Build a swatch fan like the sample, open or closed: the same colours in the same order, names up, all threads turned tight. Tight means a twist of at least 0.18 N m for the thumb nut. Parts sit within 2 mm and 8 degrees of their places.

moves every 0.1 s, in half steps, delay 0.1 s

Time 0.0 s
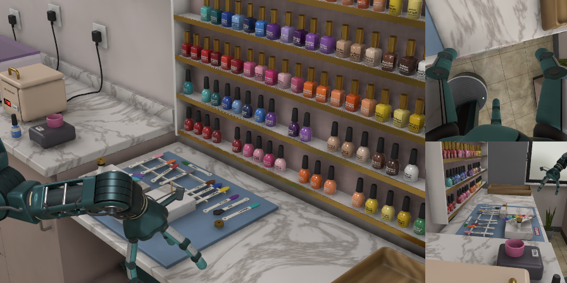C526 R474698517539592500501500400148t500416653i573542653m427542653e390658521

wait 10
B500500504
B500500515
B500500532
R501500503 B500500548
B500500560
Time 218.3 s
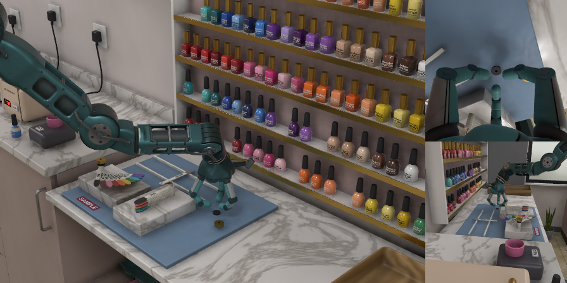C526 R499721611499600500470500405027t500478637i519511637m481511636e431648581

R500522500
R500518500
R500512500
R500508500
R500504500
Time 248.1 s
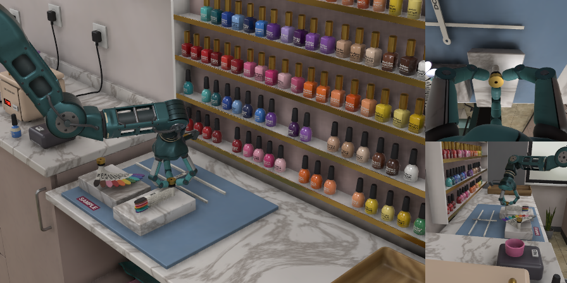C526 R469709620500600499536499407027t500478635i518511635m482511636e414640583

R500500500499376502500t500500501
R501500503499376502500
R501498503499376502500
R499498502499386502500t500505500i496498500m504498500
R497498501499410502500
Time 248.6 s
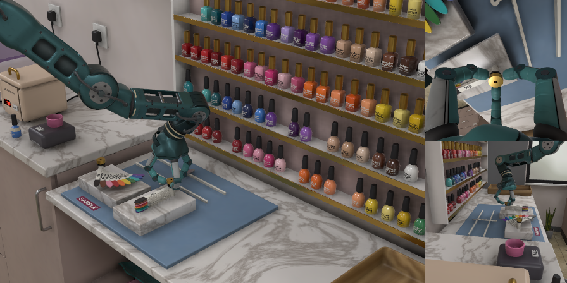C526 R469709620501600500599499488028t500477636i519511636m481511636e431626593

R497498501500458500500t500505500i496498500m504497500
R500500500500534500500t500500499i499499499m501499499
R500500500501594498500t500502497i496498496m504497496
R501500498500622500500t500505496i493496494m508496494
R500500500502624501500i493496495m508495494
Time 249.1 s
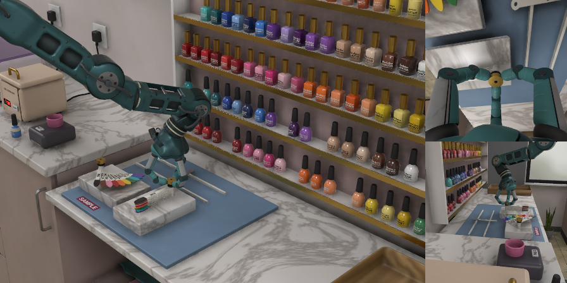C526 R469709620501600499600499497022t500480636i517510636m483510636e431625595

R500500500503624499500
R500498500501624498500m507496496
R500498500501624498500
R500498500500624500500
R500498500500624500500
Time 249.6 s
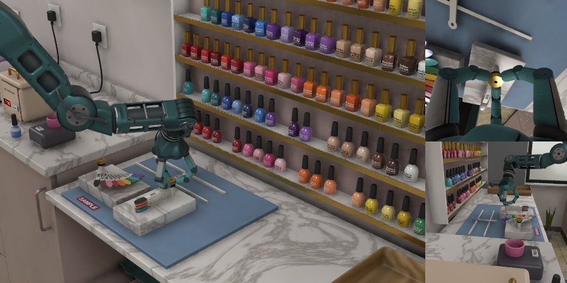C526 R469709620500600499544499410021t500481636i516509635m484509636e416639583

R499498502501614498500t500503498i496498498m504497497
R499498502501590498500t500501500i499500500m501499500
R499498502501560498500t500499500i501500500m499500500
R502498501501530498500t500498500m499501500
R500500500t500498499i501501499m498501499
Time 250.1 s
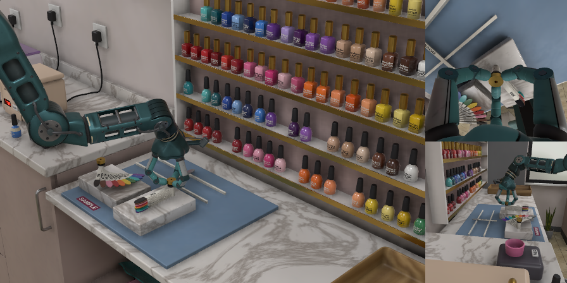C526 R469709620500600500460500408023t500480636i517510636m483510637e401646580

Rt500498499i501501499
Rt500499500
Rt500499500
Rm499500500
R498502499i501501501
Rt500499501
hold
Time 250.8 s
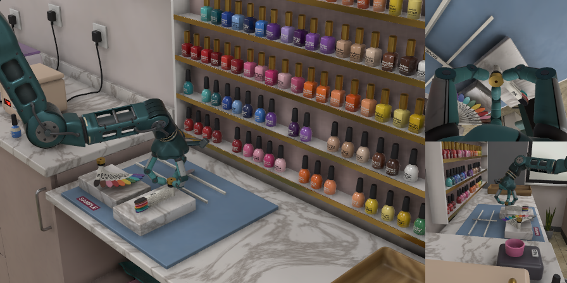C526 R469709620500600500456500410027t500478635i519511635m481511636e400646579

Rm499500501
hold
R500500500499496502500
R500500500499460502500
R500500500499414502500
R500500500500384500500
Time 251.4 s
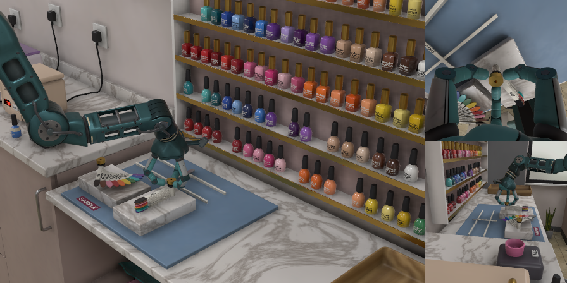C526 R469709620500600499473499404029t500477636i519511636m480511637e402646580

R502498501500376500500
R502498501500376500500
R502498501502376501500
R502500501501378503500
R502500501499376502500
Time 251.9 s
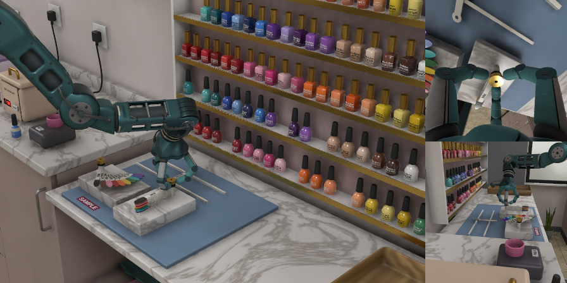C526 R469709620501600499564499423029t500477636i519511636m480511637e419637585

R501498503499376502500
R499498502499378502500t500502500i499499501m502499500
R497498501501398503500t500505500i496498501m505497500
R497500501502428501500t500505500i496498500
R499500502500496500500t500504500i496497500m504498500
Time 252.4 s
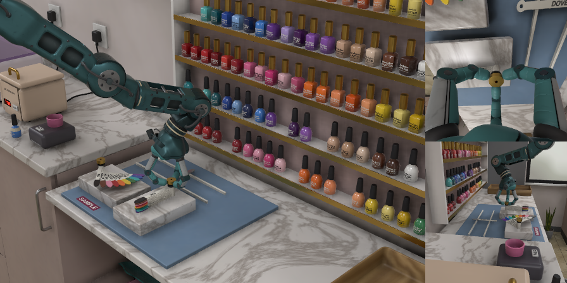C526 R469709620500600500597500522024t500480637i518510637m483510637e433622597

R500500500498568499500t500500499i498499498m502499498
R500500500500612500500t500502497i495497496m505497495
R498500499501624498500t500505496i492496494m509495494
R500500500501624498500i492495494m509495494
R498498499500624500500m508495495
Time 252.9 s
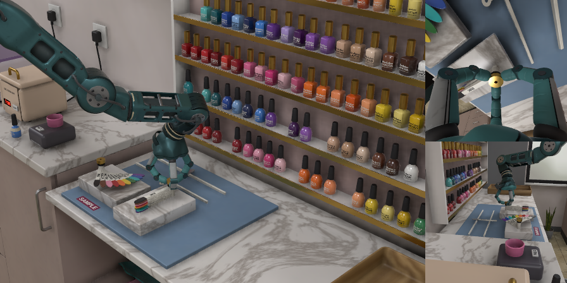C526 R469709620500600499594500466021t500481636i516509636m484509636e428630591

R498498499500626500500
R498498499501624498500
R498498499501624498500
R498498499501622498500i494496497m506496496
R499498502501602498500t500502499i497498499m503498499
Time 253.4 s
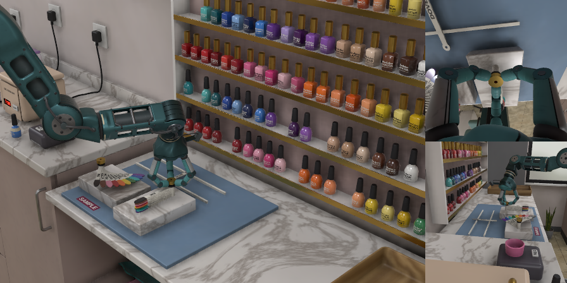C526 R469709620500600499513499401020t500481636i516509636m484509636e410642581

R499498502501572498500t500499500i500500499m499500500
R500500500498504499500i501500499
R500500500497432501500t500498500i501501499m499501499
R501500498497388501500t500498499i501501499m498501499
R500500500500376500500t500498500
